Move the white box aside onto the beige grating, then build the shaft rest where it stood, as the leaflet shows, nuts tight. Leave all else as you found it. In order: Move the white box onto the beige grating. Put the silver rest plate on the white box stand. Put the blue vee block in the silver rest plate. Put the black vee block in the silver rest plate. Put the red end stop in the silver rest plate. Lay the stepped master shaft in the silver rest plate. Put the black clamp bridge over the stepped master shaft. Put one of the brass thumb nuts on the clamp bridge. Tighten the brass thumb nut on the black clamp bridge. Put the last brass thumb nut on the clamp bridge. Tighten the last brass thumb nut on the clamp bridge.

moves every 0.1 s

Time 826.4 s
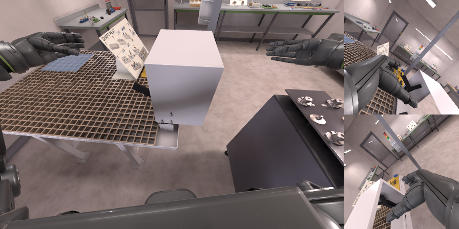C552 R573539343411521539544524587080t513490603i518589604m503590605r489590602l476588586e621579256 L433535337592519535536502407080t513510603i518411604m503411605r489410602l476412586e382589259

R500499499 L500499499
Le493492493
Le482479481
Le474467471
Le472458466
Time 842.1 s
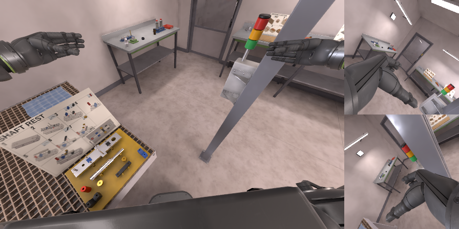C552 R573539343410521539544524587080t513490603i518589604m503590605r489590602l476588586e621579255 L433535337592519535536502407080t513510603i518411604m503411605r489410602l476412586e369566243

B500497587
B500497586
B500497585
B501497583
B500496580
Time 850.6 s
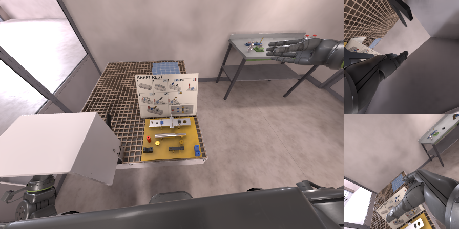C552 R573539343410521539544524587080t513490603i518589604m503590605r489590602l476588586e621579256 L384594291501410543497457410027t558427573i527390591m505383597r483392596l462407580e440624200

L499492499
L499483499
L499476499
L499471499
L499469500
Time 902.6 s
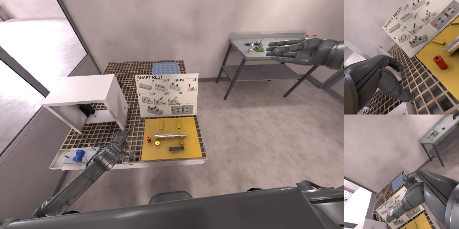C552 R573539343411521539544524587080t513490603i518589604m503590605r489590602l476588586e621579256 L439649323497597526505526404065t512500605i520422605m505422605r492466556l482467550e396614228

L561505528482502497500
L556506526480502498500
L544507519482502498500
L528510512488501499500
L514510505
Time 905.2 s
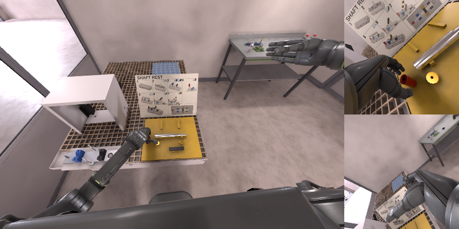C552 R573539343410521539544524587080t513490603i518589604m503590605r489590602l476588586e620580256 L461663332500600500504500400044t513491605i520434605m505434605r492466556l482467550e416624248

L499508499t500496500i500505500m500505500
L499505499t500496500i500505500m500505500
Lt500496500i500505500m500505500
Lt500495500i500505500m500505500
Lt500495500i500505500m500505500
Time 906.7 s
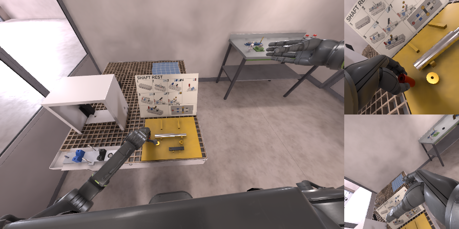C552 R573539343410521539544524587080t513490603i518589604m503590605r489590602l476588586e620579256 L460661332500600501504501400016t513477604i520448606m505449605r492466553l482467548e415624248

L481455493505498500500t502479493i498513496r500500498
L466454489509495501500t502482494i498512496r500500498l501500498
L452461483512493501500t503479493i497513495r500500498l500500498
L441468480515491502500r500500498
L434474478516490502500r500500498l500500498
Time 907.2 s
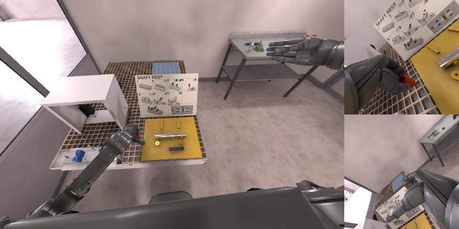C552 R573539343410521539544524587080t513490603i518589604m503590605r489590602l476588586e620579256 L445645327498599515512515402015t513477604i520449606m504450605r492466550l482467546e404619240

L431478478515489503500r500500498e457469452
L430480478512489503500
L431481479509489503500
L431481479506489504500r499499499l500499499
L430482479503489504500
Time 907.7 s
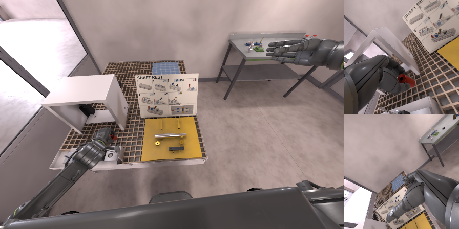C552 R573539343410521539544524587080t513490603i518589604m503590605r489590602l476588586e621580256 L417637320491596528526529408015t513477605i520449606m504450605r492466548l482466544e388606222

L429482479501488504500
L429483479499488503500
L429483480497488502500t501479492m501508496r500499499l500499499e478452476
L429483480495489500500
L429484481493489497500
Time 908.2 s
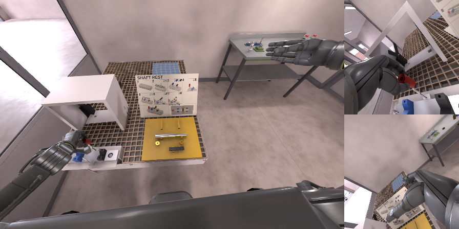C552 R573539343410521539544524587080t513490603i518589604m503590605r489590602l476588586e621580256 L389631312486596523539527412015t512477604i520449606m505449605r492465547l482465543e378587211

L428484481490488494500
L427486481488488492500e497483488
L427489481487488490500e498489494
L434500482487490490500e500500500
L445517485489491491500e499503506
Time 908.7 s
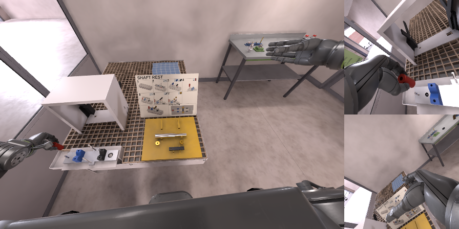C552 R573539343410521539544524587080t513490603i518589604m503590605r489590602l476588586e621579256 L362627305496600506554507416015t512477604i520449606m506449605r492465547l482465543e377579207

L462533489492494493500
L479544494t503479493m499509496r500499500
L490544496
L497536497
L500525498
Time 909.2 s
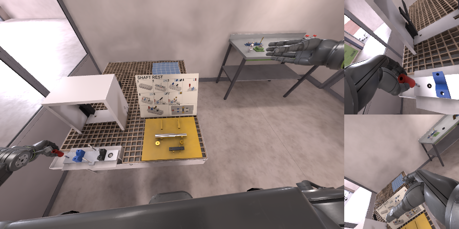C552 R573539343411521539544524587080t513490603i518589604m503590605r489590602l476588586e621579256 L354643302501600500557500418015t512477604i520449606m505449605r492464547l482465543e377582210

hold
hold
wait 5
L501499498
hold
hold
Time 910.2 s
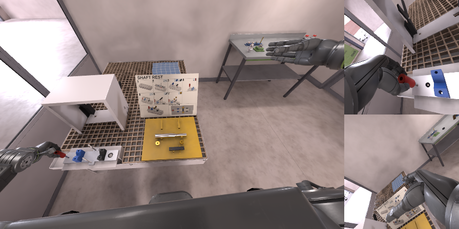C552 R573539343411521539544524587080t513490603i518589604m503590605r489590602l476588586e621579256 L355645302501600500558500418015t512477604i520449606m505449605r492464547l482465543e377583210

hold
L500502500
L500504501
L499506502500500499500
L500507501
L500506501
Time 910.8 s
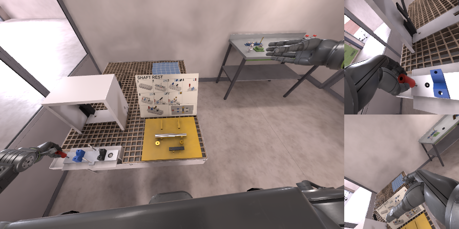C552 R573539343411521539544524587080t513490603i518589604m503590605r489590602l476588586e621579256 L355647303501600500558500418015t512477604i520449606m505449605r492464547l482465543e377583211

L500506500e499499503
L500504499
hold
hold
Lt504479494
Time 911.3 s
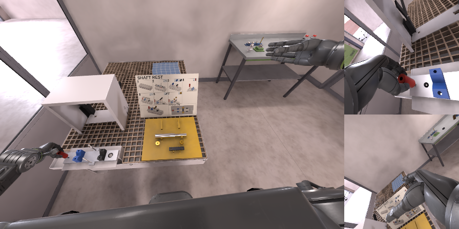C552 R573539343411521539544524587080t513490603i518589604m503590605r489590602l476588586e621580256 L355649303501600500558499418015t512477604i520449606m505449605r492464547l482465543e377583212

hold
hold
L501502499
L501506499
L500511499
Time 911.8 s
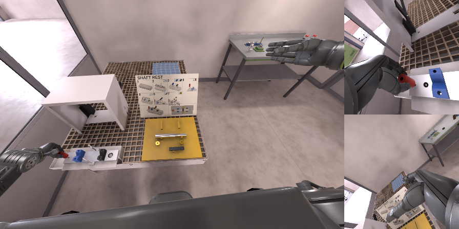C552 R573539343411521539544524587080t513490603i518589604m503590605r489590602l476588586e621580256 L355650303501600500558499418015t513478605i520449606m505450605r492464547l482465543e377584212

L500514499
L500514499
L501512499
L501508499
hold
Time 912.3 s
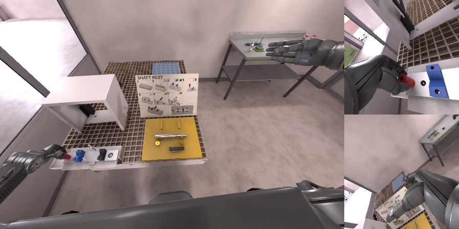C552 R573539343411521539544524587080t513490603i518589604m503590605r489590602l476588586e621580256 L355655303501600500558499418015t513477605i520449606m505450605r492464547l482465543e378586213

Lt501479493i498513495
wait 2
Lt501489497i499507498m500504498
L500500499t501500500i499500500m500501500
Lt501501500i500499500m500499500
Lt501502500i500498500m500498500
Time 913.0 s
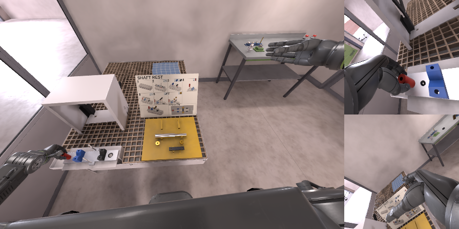C552 R573539343411521539544524587080t513490603i518589604m503590605r489590602l476588586e621580256 L354655303501600500558499418019t513479605i520448606m505449605r492464547l482465543e378587213

Lt500502500i500498500m500498500
Lt500502500i500497500m500497500
Lt500507500i500491500m500491500r500500501l500501503
Lt500511500i500486500m500485500r500502505
Lt500515500i500483500m500482500r500501504l500502505
Lt500510500i500487499
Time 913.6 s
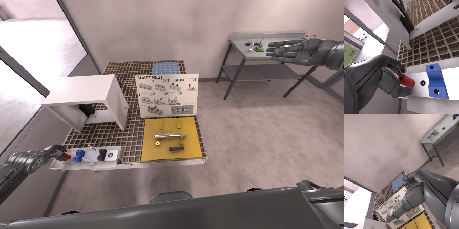C552 R573539343411521539544524587080t513490603i518589604m503590605r489590602l476588586e621580256 L354655303501600500558499418044t513490605i520433606m505434605r492466551l482466546e378587213

Lt500505500m501493500r500500502l500500502
Ll501500501
L500496498r500500502l501500501
L501490498r500500502
L505482500500503501500l500500501
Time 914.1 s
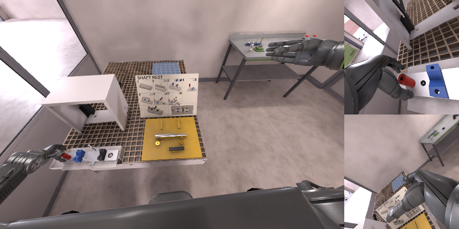C552 R573539343411521539544524587080t513490603i518589604m503590605r489590602l476588586e621580256 L355654303501600500558499418056t513495605i520426605m506427605r492466553l482467549e377586213

L513475502501509503500r500500502l500500501
L521475504502515504500
L527481505503520505500r500501501
L531488506503522506500
L533493507504524507500e496489498
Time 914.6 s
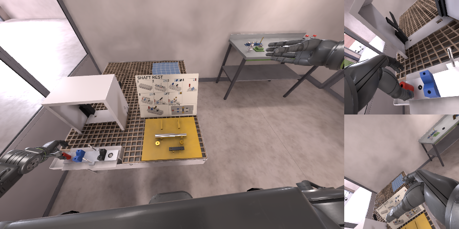C552 R573539343411521539544524587080t513490603i518589604m503590605r489590602l476588586e621580256 L362646305496600503541504409056t513495605i520426605m506427605r492466555l482467550e376582211

L534496507504524507500
L534497507504524506500
L533498506504524506500
L533497506504525506500
L533498506504525506500
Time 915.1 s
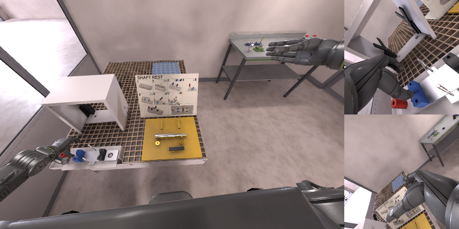C552 R573539343411521539544524587080t513490603i518589604m503590605r489590602l476588586e621579256 L375645308488599511507512401056t513495605i520426605m506427605r492467555l482467550e375578211

L534497506503525506500
L534498506503524506500
L534498507503524506500
L533498507503524505500
L533498507502525505500
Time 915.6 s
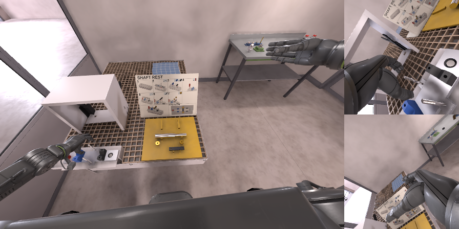C552 R573539343411521539544524587080t513490603i518589604m503590605r489590602l476588586e621579256 L388644312485597520473515405056t513495605i520426605m506427605r492467555l482467550e371572217

L533498507502525505500
L533498507502525505500
L533497507502525505500
L532497506501525505500
L531497506501524505500
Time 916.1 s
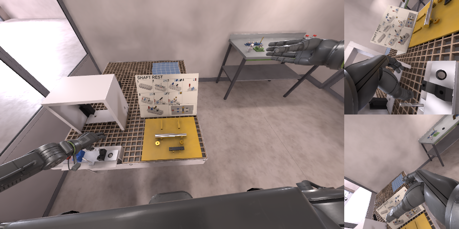C552 R573539343411521539544524587080t513490603i518589604m503590605r489590602l476588586e621579256 L402644315485595527441514421056t513495605i520426605m506427605r492467555l482467550e369566227

L532498506500525505500
L534498507500525505500
L536498508500526504500
L536498508500526504500
L535498508499526504500
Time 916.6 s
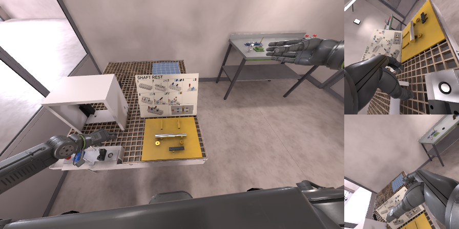C552 R573539343411521539544524587080t513490603i518589604m503590605r489590602l476588586e621579256 L415643319489594531417508445056t513495605i520426605m506427605r492467555l482467550e370574233

L535498507499526505500
L535498507499525505500
L535498508499525505500
L534498508499525504500
L533499508499525504500
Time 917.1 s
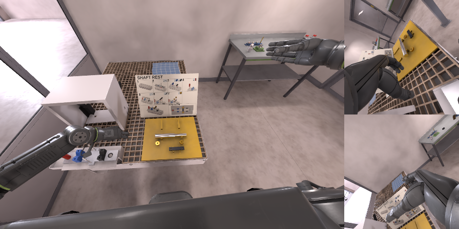C552 R573539343411521539544524587080t513490603i518589604m503590605r489590602l476588586e621579256 L429643322493594533403501477056t513495605i520426605m506427605r492467555l482467550e375586241

L533499508499525505500
L534499508500525505500
L534499508500525506500
L534499508500525506500
L534499508500524507500
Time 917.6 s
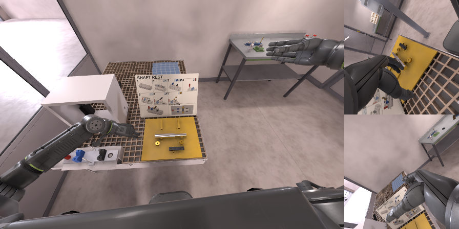C552 R573539343411521539544524587080t513490603i518589604m503590605r489590602l476588586e621579256 L443643326498594534401494512056t513495605i520426605m506427605r492467555l482467550e382594254

L534499508500524507500
L534499507500524508500e524504540
L534499507500524508500e522495543
L533499507500524508500e521487545
L533499508501524509500e522483546
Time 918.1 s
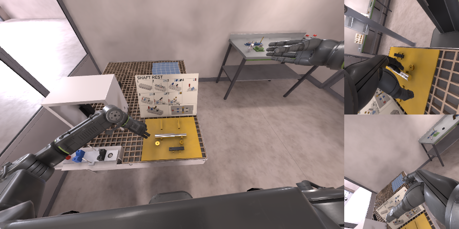C552 R573539343411521539544524587080t513490603i518589604m503590605r489590602l476588586e621580255 L457643329500594534412484544056t513495605i520426605m506427605r492467555l482467550e391595270

L533500508501524509500e524480545
L533500507502523510500e526478545
L533500507502523510500e529476543
L532500507502523510500e532474542
L532500507502523510500e536472540
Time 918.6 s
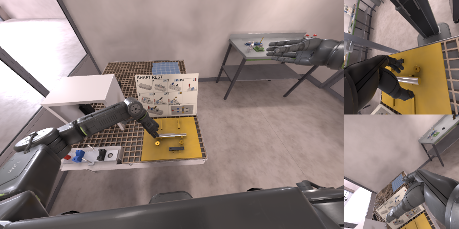C552 R573539343411521539544524587080t513490603i518589604m503590605r489590602l476588586e621579255 L470643333498593536434472569056t513495605i520426605m506427605r492467555l482467550e402587288

L532500507503523510500e539471538
L532500507503523510500e542471535
L532500507503523510500e545470532
L532501507503523510500e550471529
L532504507503523511500e552477523
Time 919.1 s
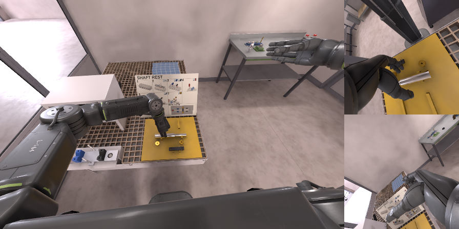C552 R573539343411521539544524587080t513490603i518589604m503590605r489590602l476588586e620580255 L483644336498592540464462585056t513495605i520426605m506427605r492467555l482467550e419575302

L532510507503522511500e558484519
L528520506503520510500e555494512
L523532504502516507500e549508505
L515537502502512505500e539515500
L508534500
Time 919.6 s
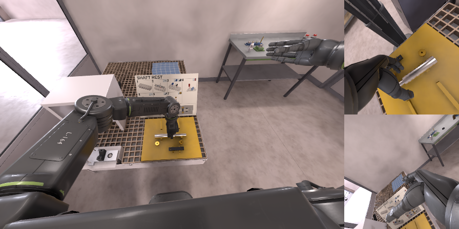C552 R572539343411521539544524587080t513490603i518589604m503590605r489590602l476588586e620580255 L494653339497590543492457590056t513495605i520426605m506427605r492467555l482467550e439574306

L502524499
hold
hold
hold
hold
hold
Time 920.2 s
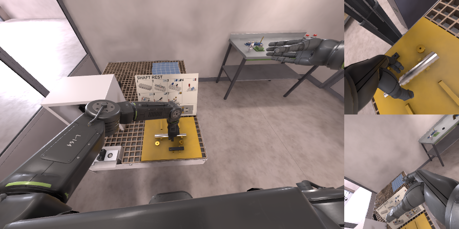C552 R572539343410521539544524587080t513490603i518589604m503590605r489590602l476588586e620579255 L495659339497590544495456590056t513495605i520426605m506427605r492467555l482467550e442577306

hold
hold
L498499499
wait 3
L499504499t500499500i500504501m500503500
L499510498t500493500i500510501m500508500
L499518497500500499500t500489500i500513500m500512500
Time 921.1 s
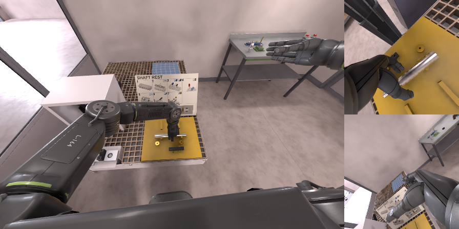C552 R572539343410521539544524587080t513490603i518589604m503590605r489590602l476588586e620579255 L495660340497590544495456590051t513494605i520430606m506430605r492467555l482467550e442578305

L499523497i500511500m500512500
L499523498t500490500i500512500m500512500
L499520499t500490500i500501500m499500500
L498513501t500489499i500499499m500498499
L498507501t500491499i500500499m500500499
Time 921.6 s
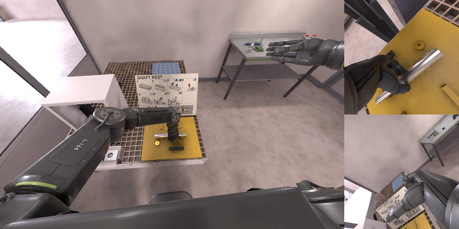C552 R572539343410521539544524587080t513490603i518589604m503590605r489590602l476588586e620579256 L494668339498590544494456590027t513479605i520440606m505439605r492467555l482467550e445583304

Lt501492497i499510498m500509498r500500499
Lt502480493i498518497m499516496r500500498l500500498
Lt504470484i497522493m499520492r500500497
Lt505466482i497521492m499518492l501500498
Lt505465481i497521492m499518492r500500498l501499498
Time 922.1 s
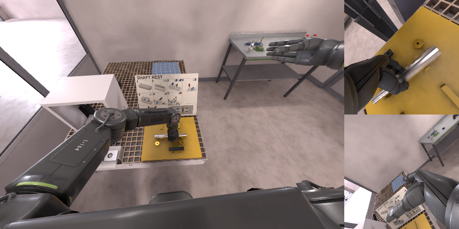C552 R572539342410521539544524587080t513490603i518589604m503590605r489590602l476588586e620579255 L494669339498590544494456590015t513473603i519446605m505445604r492467553l482467548e445584303

Lt505467482i498521492r500500498
Lm500515493r500500498l500500498
Li499520492l500500498
Lt504469483r500500498
hold
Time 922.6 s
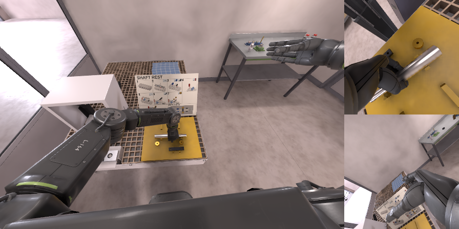C552 R572539342410521539544524587080t513490603i518589604m503590605r489590602l476588586e620580255 L494670339498590544495456590010t513471603i520448605m505449604r492466550l482466545e445584303

Lr500499498l500500498
hold
hold
L497491497500498500500r500499498l500499499
L494484496499496500500
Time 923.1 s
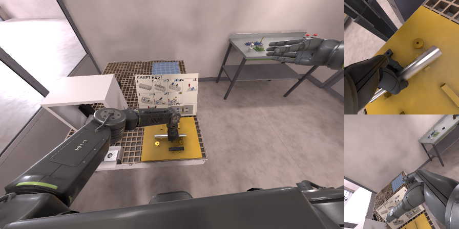C552 R572539342410521539544524587080t513490603i518589604m503590605r489590602l476588586e620580255 L494669339498590544494456590010t513471603i519448605m505449604r492464548l482466543e445584303

L488473494498491500500
L483466493497486499500
L477468492496481499500e467480504
L473472491496477499500t502471484e466483502
L470480490495475499500e465489498
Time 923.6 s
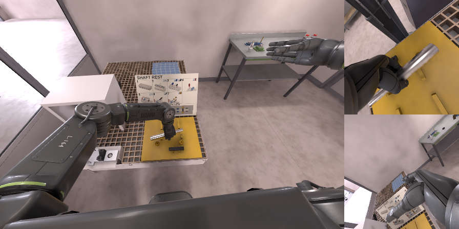C552 R572539342410521539544524587080t513490603i518589604m503590605r489590602l476588586e620579255 L488659337492591540477459588008t514470602i519448605m505450604r492463547l482465543e433577305

L470484489495475499500e465492495
L469487490495475498500t501472485m499512494e466493494
L469488490495475498500e466493492
L469488490495475498500e466495490
L469489489495475498500e465494488
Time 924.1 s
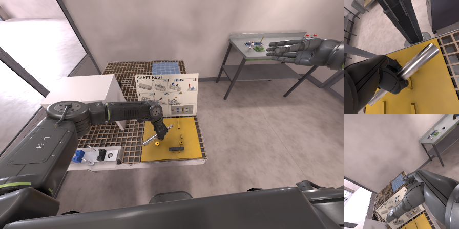C552 R573539342410521539544524587080t513490603i518589604m503590605r489590602l476588586e620580255 L476655333482594529446466577008t514470602i519448605m504451604r492463547l482465543e418574301

L469489489495475497500t500473486m500511494e466494487
L469489490495475497500e466494485
L469489490496474497500e466494483
L469489490496475497500e466495481
L468489490497475496500e466495479
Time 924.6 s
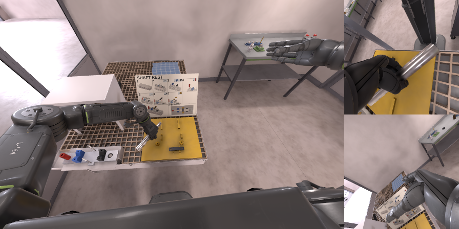C552 R573539342410521539544524587080t513490603i518589604m503590605r489590602l476588586e620580255 L463651329478596517421472555008t514470602i519448605m505451604r492463547l482465543e404572295

L468489490497475496500t499474486i498519492m500510494e467493478
L468490490497475496500
L468490490497475496500
L469490489498475495500t500475488i494513495m499509495
L469490489498475495500t502476489i494510496
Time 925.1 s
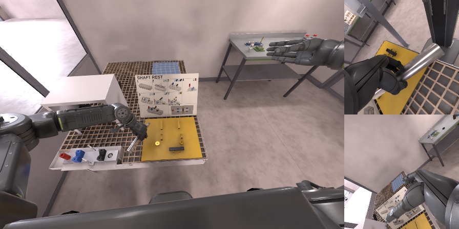C552 R573539342410521539544524587080t513490603i518589604m503590605r489590602l476588586e621580255 L451648325480598506406479525006t511470602i523452604m506451603r492463548l482465543e390569284

L469491489498475495500m499508496
L468491490499475495500i496513495
L468491490499475495500
L468490489499475495500
L469490489499475495500
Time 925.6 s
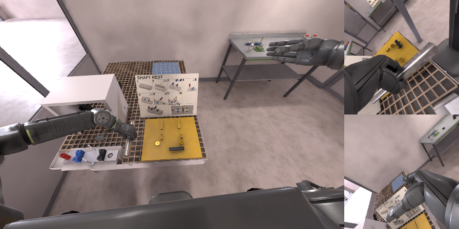C552 R573539343410521539544524587080t513490603i518589604m503590605r489590602l476588586e621580255 L439645322486599499401486491007t511470602i519450605m505451604r492463547l482465543e379567270

L468491489499475495500t503478490i498515494e481490466
L469491489500475495500
L468491489500475495500
L469491489500475495500
L470492489501476495500
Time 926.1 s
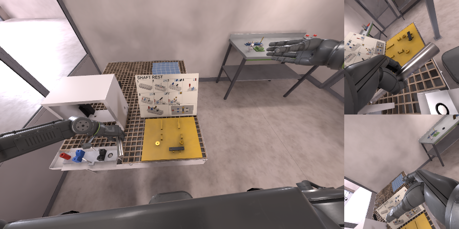C552 R573539343410521539544524587080t513490603i518589604m503590605r489590602l476588586e621580255 L426643318494600495410493458006t511470602i520450604m505451604r492463547l482465543e372564256

L474493491501479496500
L480494492501484497500
L488495495500490498500
hold
hold
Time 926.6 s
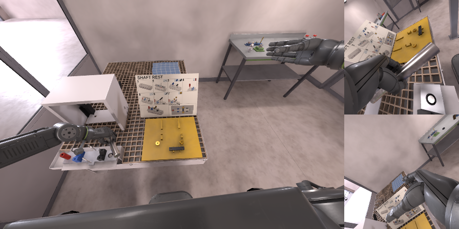C552 R573539343411521539544524587080t513490603i518589604m503590605r489590602l476588586e621579256 L419641315499600496420496440006t511470602i520450604m505451604r492463547l482465543e370562247

hold
Lt504478490
hold
hold
hold
